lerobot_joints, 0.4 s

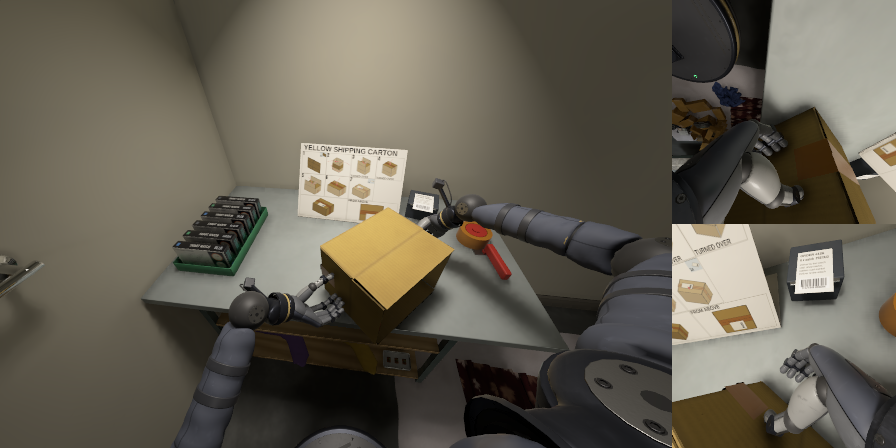R joints 62 75 -79 83 -81 43 -110, 562 -428 864, 16 75 -64, 58 -60 -55, 58, tips 17 7 122, 21 79 125, 4 79 125, -12 79 121, -28 81 109. L joints 12 2 -33 108 46 -75 158, 445 -126 879, 35 -94 1, 23 9 97, 62, tips 16 -8 125, 21 -84 125, 4 -86 126, -13 -85 122, -27 -87 109. Torso joints 678. Base. Head -19 41. Camera 129 -28 1397, 71 -24 -66, -33 -95 0
{"right_j1.pos": 62.1, "right_j2.pos": 75.1, "right_j3.pos": -79.5, "right_j4.pos": 83.4, "right_j5.pos": -81.0, "right_j6.pos": 42.7, "right_j7.pos": -110.2, "right_grip.pos": 60, "right_thumb_x.pos": 17.2, "right_thumb_y.pos": 6.6, "right_thumb_z.pos": 122.4, "right_index_x.pos": 20.5, "right_index_y.pos": 79.1, "right_index_z.pos": 125.0, "right_middle_x.pos": 4.1, "right_middle_y.pos": 79.4, "right_middle_z.pos": 125.0, "right_ring_x.pos": -12.4, "right_ring_y.pos": 79.3, "right_ring_z.pos": 121.3, "right_little_x.pos": -27.9, "right_little_y.pos": 81.2, "right_little_z.pos": 108.8, "left_j1.pos": 12.3, "left_j2.pos": 2.4, "left_j3.pos": -32.8, "left_j4.pos": 108.2, "left_j5.pos": 45.9, "left_j6.pos": -74.9, "left_j7.pos": 158.0, "left_grip.pos": 65, "left_thumb_x.pos": 15.7, "left_thumb_y.pos": -7.7, "left_thumb_z.pos": 124.6, "left_index_x.pos": 21.0, "left_index_y.pos": -84.3, "left_index_z.pos": 125.4, "left_middle_x.pos": 4.0, "left_middle_y.pos": -85.9, "left_middle_z.pos": 125.8, "left_ring_x.pos": -12.6, "left_ring_y.pos": -84.8, "left_ring_z.pos": 121.8, "left_little_x.pos": -27.5, "left_little_y.pos": -86.6, "left_little_z.pos": 109.2, "t1.pos": 678.0, "forward.pos": 0.0, "left.pos": 0.0, "turn_left.pos": 0.0, "pan.pos": -19.0, "tilt.pos": 41.4}

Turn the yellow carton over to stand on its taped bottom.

{"right_j1.pos": 62.1, "right_j2.pos": 74.7, "right_j3.pos": -79.5, "right_j4.pos": 82.7, "right_j5.pos": -81.2, "right_j6.pos": 42.7, "right_j7.pos": -110.4, "right_grip.pos": 54, "right_thumb_x.pos": 15.1, "right_thumb_y.pos": 13.5, "right_thumb_z.pos": 123.9, "right_index_x.pos": 20.5, "right_index_y.pos": 78.8, "right_index_z.pos": 125.0, "right_middle_x.pos": 4.2, "right_middle_y.pos": 78.9, "right_middle_z.pos": 125.0, "right_ring_x.pos": -12.4, "right_ring_y.pos": 79.4, "right_ring_z.pos": 121.3, "right_little_x.pos": -27.9, "right_little_y.pos": 81.4, "right_little_z.pos": 108.8, "left_j1.pos": 7.4, "left_j2.pos": 7.8, "left_j3.pos": -43.2, "left_j4.pos": 115.4, "left_j5.pos": 17.2, "left_j6.pos": -58.8, "left_j7.pos": 145.3, "left_grip.pos": 63, "left_thumb_x.pos": 15.0, "left_thumb_y.pos": -9.5, "left_thumb_z.pos": 124.6, "left_index_x.pos": 21.1, "left_index_y.pos": -85.1, "left_index_z.pos": 126.1, "left_middle_x.pos": 4.1, "left_middle_y.pos": -84.9, "left_middle_z.pos": 125.8, "left_ring_x.pos": -12.6, "left_ring_y.pos": -85.5, "left_ring_z.pos": 121.7, "left_little_x.pos": -27.5, "left_little_y.pos": -86.6, "left_little_z.pos": 109.2, "t1.pos": 678.0, "forward.pos": 0.0, "left.pos": 0.0, "turn_left.pos": 0.0, "pan.pos": -19.0, "tilt.pos": 41.4}
